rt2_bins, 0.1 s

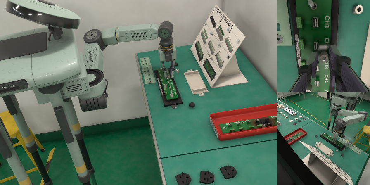R 632 211 55, 0 -1 -100, 99 -14 0, 20. Base. Camera 253 -1074 939, 13 79 -59, 96 -24 -11

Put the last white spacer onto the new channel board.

0 131 131 134 128 128 131 213 128 128 128
